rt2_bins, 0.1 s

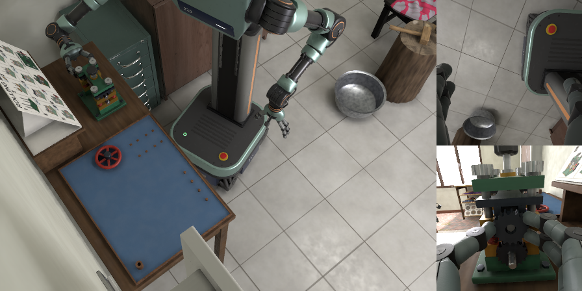R 402 -384 904, 35 94 3, 94 -35 0, 30, tips 0 -24 145, 12 23 146, -12 24 146. L 92 310 675, 0 0 -100, 0 -100 0, 126, tips 0 75 145, 12 -74 147, -12 -74 147. Base. Camera 1093 632 2446, -40 -23 -89, -54 84 2

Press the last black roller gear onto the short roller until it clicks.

0 128 130 128 128 128 128 224 128 128 128 128 128 128 128 128 128 128 128 128 128 128 128 0 128 128 128 128 128 128 128 128 128 128 128 128
